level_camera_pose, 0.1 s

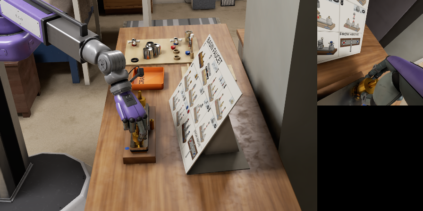R -90 739 1029, 0 100 1, 51 1 -86, 29, tips 14 25 122, 24 68 123, 7 70 123, -8 28 67, -17 30 58. Camera 824, -2 53 85, 100 4 0
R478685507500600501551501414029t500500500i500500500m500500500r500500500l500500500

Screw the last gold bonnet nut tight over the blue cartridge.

R478685507500600501500501400014t505530488i498483495m499484494r500500498l500501500
